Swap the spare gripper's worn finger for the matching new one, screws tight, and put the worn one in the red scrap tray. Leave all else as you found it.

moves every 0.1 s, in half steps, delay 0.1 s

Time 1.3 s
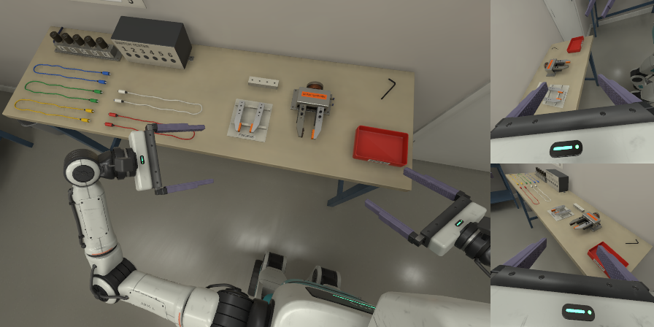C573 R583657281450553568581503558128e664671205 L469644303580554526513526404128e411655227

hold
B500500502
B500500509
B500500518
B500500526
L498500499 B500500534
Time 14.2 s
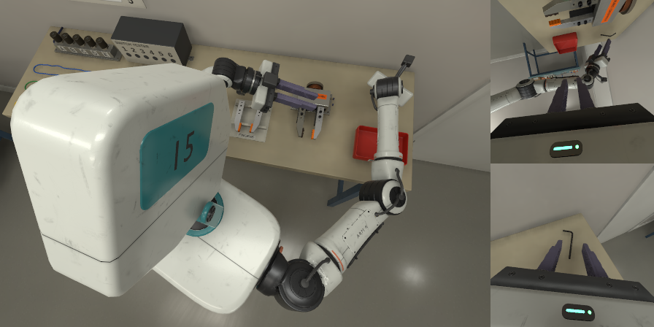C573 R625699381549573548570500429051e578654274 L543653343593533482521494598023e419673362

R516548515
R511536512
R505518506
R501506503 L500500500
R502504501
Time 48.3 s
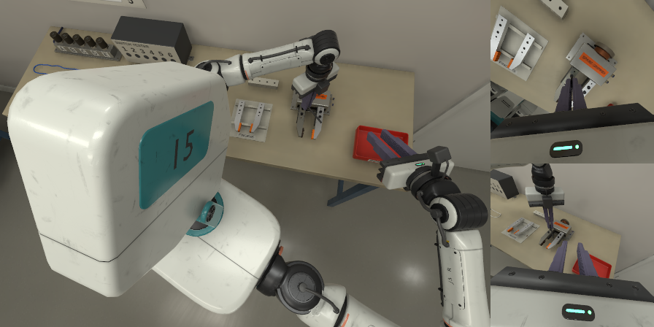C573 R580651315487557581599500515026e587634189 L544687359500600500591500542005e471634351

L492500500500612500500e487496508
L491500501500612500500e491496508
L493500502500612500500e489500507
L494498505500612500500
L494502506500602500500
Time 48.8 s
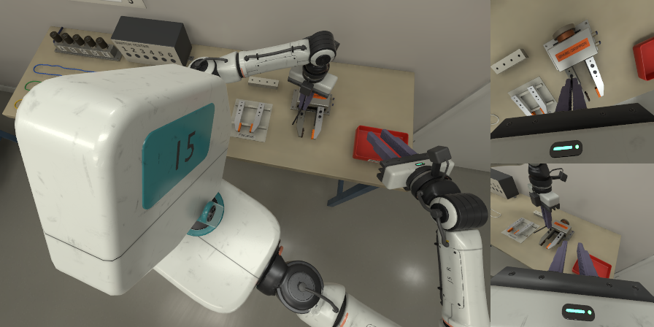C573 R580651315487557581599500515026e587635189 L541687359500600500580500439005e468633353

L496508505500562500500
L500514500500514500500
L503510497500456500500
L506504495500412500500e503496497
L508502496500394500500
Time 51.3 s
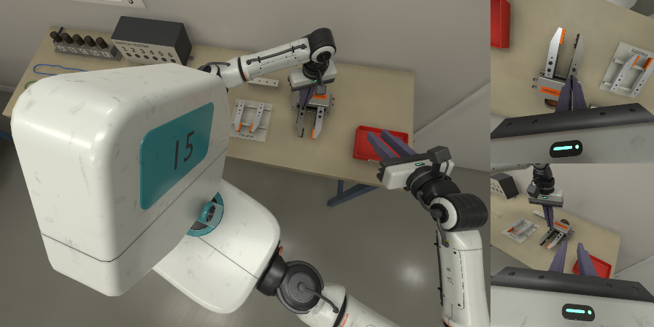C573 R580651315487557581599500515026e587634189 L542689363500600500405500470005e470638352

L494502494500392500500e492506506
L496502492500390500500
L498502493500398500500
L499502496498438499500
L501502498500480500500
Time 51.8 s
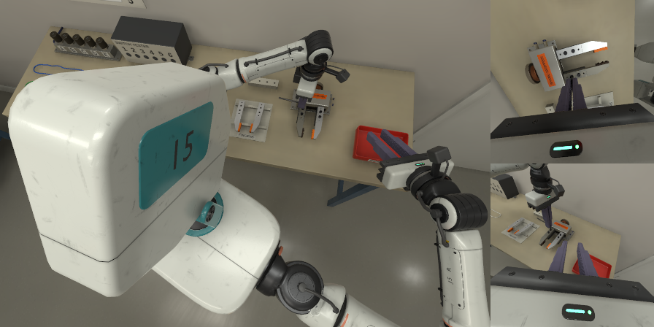C573 R580651315487557581599500515026e587634189 L541689362500600500472500404005e469640353

hold
L500502500500500500500
hold
L500500500498504499500
L500492500500516500500
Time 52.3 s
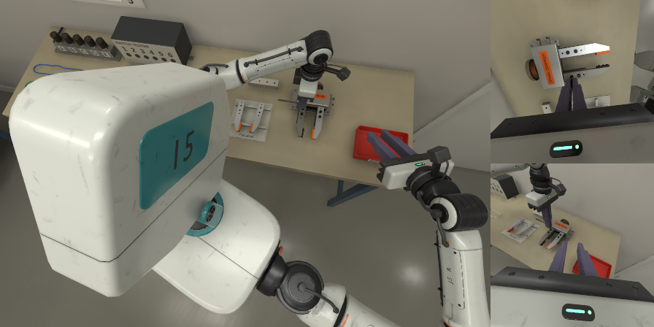C573 R580651315487557581599500515026e587634189 L541689362500600500476500403005e469641353

L501484503500534500500
L503486505500568500500
L505494506500598500500
L505500504500608500500e503486499
L506500502500610500500
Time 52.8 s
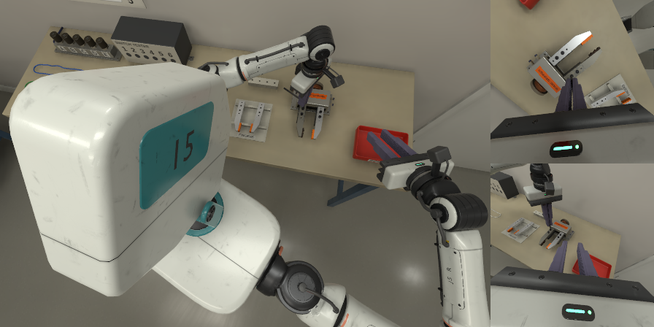C573 R580651315487557581599500515026e587634189 L541687363500600500425500434005e469639352

L506500500500612500500
L508500496500612500500
L506500494500612500500
L507498492500612500500e503490499
Re499496497 L507500492500610500500e501488498
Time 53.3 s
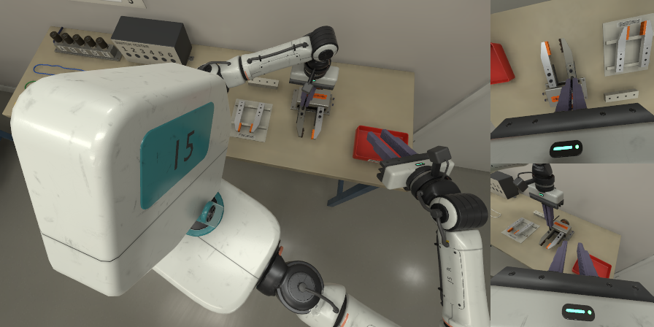C573 R580651315487557581599500515026e587634189 L543687361500600500411500546005e471636351

L505500491500610500500
L504500489500612500500
L502500488500612500500
L500500487500612500500
L498500487500610500500
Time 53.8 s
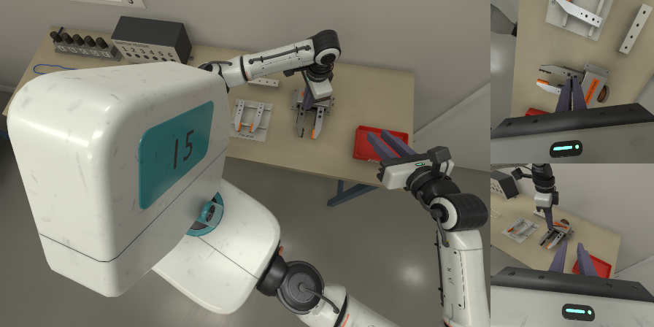C573 R580651315487557581599500515026e587634189 L544687359500600500487500599005e471635351

L497500489501610498500e494494506
L495500488500612500500e492496506
L493498489500612500500e494496506
L493500489500610500500e491498508
L492500493500610500500e491496508
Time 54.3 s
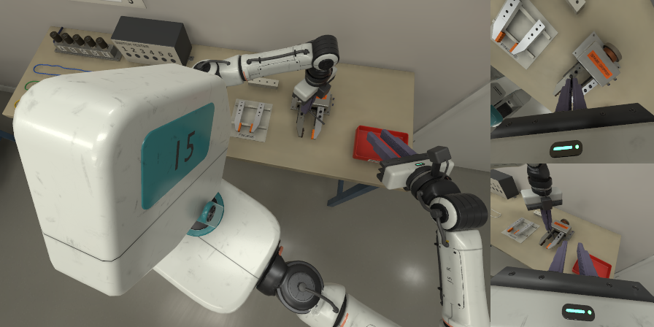C573 R580651315487557581599500515026e587635189 L543687355500600500581500558005e470634352

L492502493500612500500
L493500496500612500500
L492500500500610500500
L492504504500610500500
L492510506500612500500
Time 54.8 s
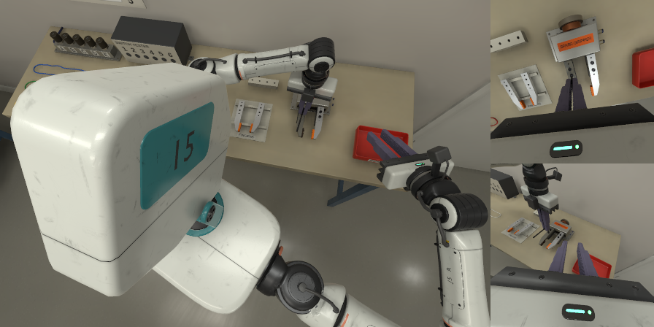C573 R580651315487557581599500515026e587634189 L541687354500600500590500456005e467634354

Re502500501 L494508505500612500500e492496506
L496504505500604500500
L498506506500564500500
L499514502500512500500
L503512497500456500500
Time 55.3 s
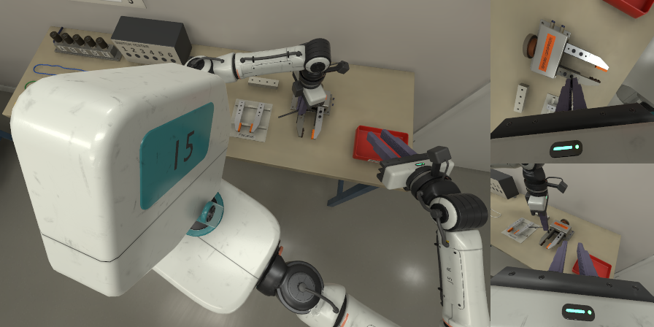C573 R580651315487557581599500515026e587634189 L539689356500600500530500404005e465634356

L504504493500412500500
L506502494500392500500
L508502496498390499500e508502496
L508502496498390499500
L509502499500390500500
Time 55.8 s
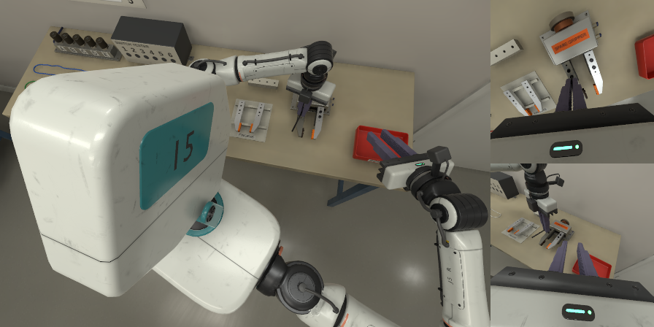C573 R580651315487557581599500515026e587634189 L541690354500600500592500461005e467636354

L508502500500390500500e506500495
L508502500500390500500e506498495
L508502502500392500500
L507502504500392500500
L506502506500390500500
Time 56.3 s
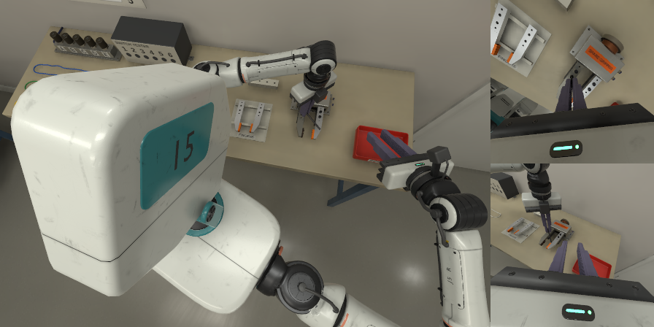C573 R580651315487557581599500515026e587634189 L543690355500600500579500562005e469636353

L505502506500390500500
L502502507500390500500e503502499
L502502507500392500500
L500502508500392500500
L498502508500390500500
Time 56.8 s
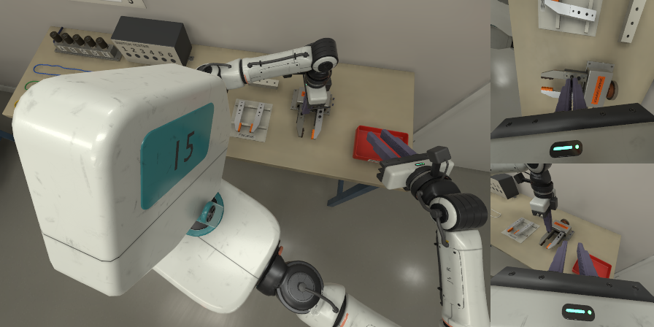C573 R580651315487557581599500515026e587635189 L544690357500600500485500599005e470637352

L496502505500390500500e497500503
L494502505500392500500
L494502505500392500500
L493502502498390499500
L494502500498390499500
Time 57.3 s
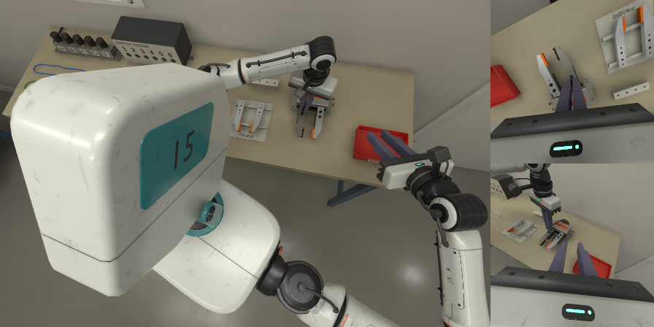C573 R580651315487557581599500515026e587634189 L542690358500600500406500535005e469638352

L492502500500390500500e494510505
L492502498500390500500e492506506
L493502496500392500500
L495502494498392499500
L495502494498398499500
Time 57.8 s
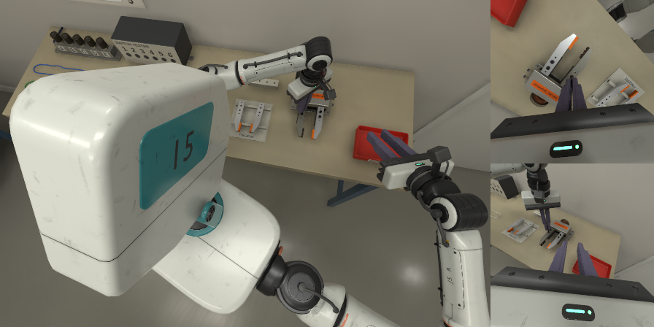C573 R580651315487557581599500515026e587634189 L540690358500600501423500436005e468641353

L497502495500438500500
L501502498500480500500
hold
hold
L502494501500516500500
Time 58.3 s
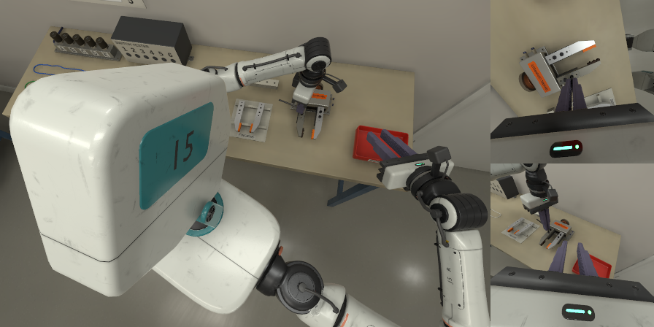C573 R580651315487557581599500515026e587634189 L540690357500600500453500412005e468643353

L502486501500536500500
L503488503500568500500
L506496506500598500500e500482500
L509498505500610500500e503480499
L508498502500612500500
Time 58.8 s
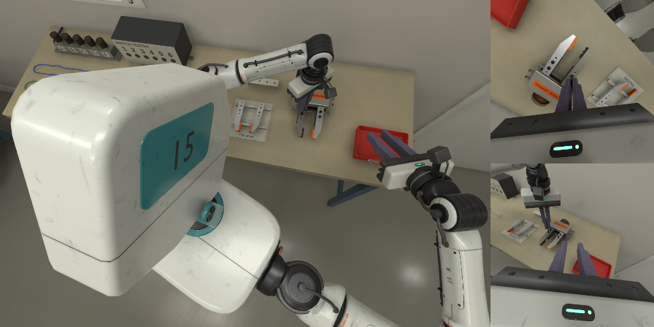C573 R580651315487557581599500515026e587635189 L541688358500600500411500455005e468640353

L506500500500612500500
L506500500500612500500
L509500499500612500500
L508500496500612500500
L506500494500612500500e503488499
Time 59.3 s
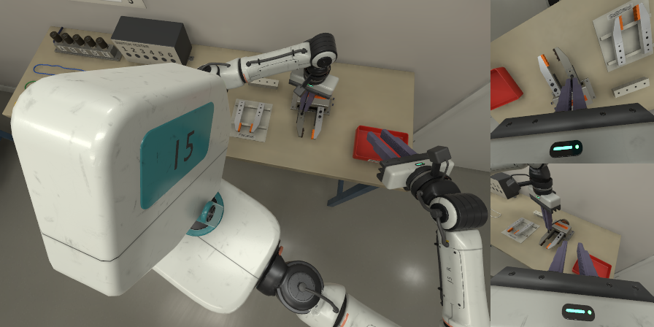C573 R580651315487557581599500515026e587634189 L543688358500600500418500558005e470638352

L504500493500612500500e500488500
L502498492500610500500e500494500
L502500492500610500500e500498500
L500500492500612500500e497498501
L498500493500612500500e494498505
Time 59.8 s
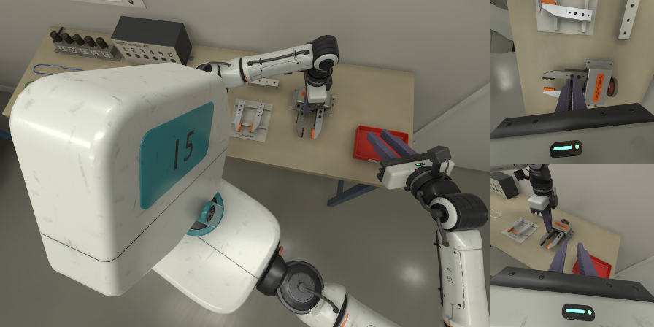C573 R580651315487557581599500515026e587634189 L544688356500600500512500599005e470636351

L495500494500612500500
L495500494500612500500
L493500496500612500500
Re500502500 L492500498500612500500e489494509
L492500498501612498500
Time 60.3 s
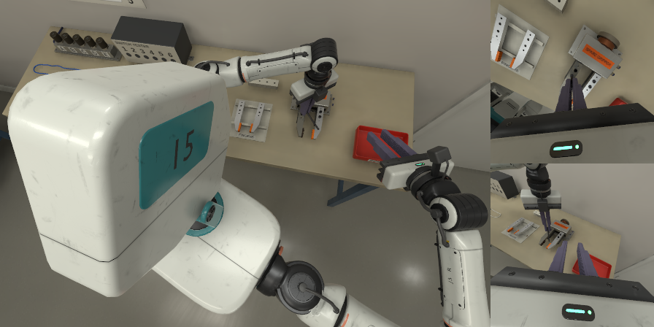C573 R580651315487557581599500515026e587634189 L542688354500600500594500535005e469636352

L492498500500612500500
L491500501500612500500
L492500504500612500500
L494500505500612500500
L496502505500602500500e492494504
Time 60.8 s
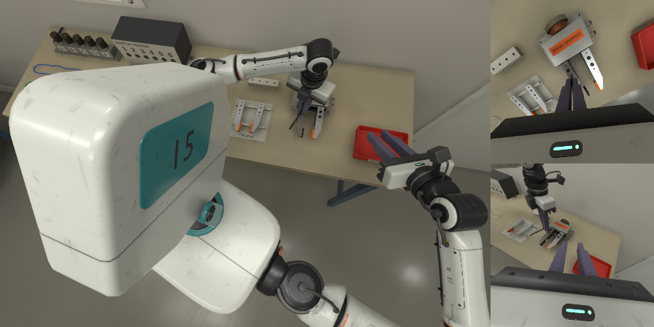C573 R580651315487557581599500515026e587634189 L540688355500600500575500434005e466635355

L497508503500562500500
L499512502500514500500
L503510499500454500500
L506504495500406500500
L508502494500388500500
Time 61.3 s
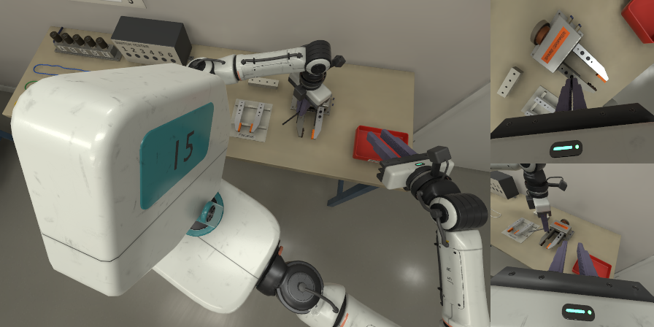C573 R580651315487557581599500515026e587635189 L540690355500600500566500425005e466636355

L508502496500386500500e506502495
L509502499501386498500
L508502500500386500500
L508502502500384500500e508500494
L508502502500384500500e506498495
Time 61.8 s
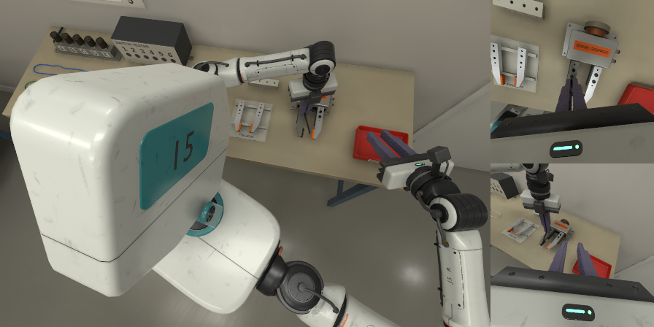C573 R580651315487557581599500515026e587634189 L542690354500600500597500526005e468637353

L507502504500386500500e506500495
L506502506500386500500
L504502508500384500500
L502502507500384500500
L500502508500386500500
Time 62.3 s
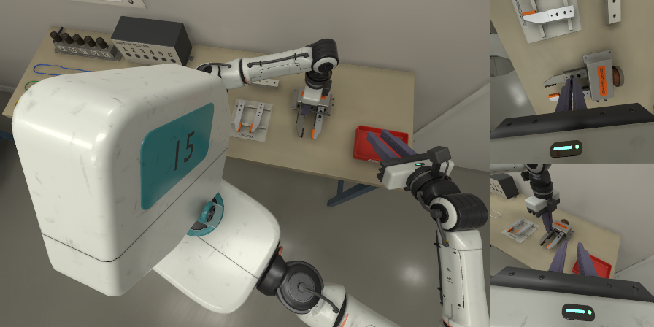C573 R580651315487557581599500515026e587635189 L544690356500600500519500598005e470637352

L498502508500386500500
L498502508500384500500e495500503
L496502507500386500500
L494502505500386500500
L492502504500384500500
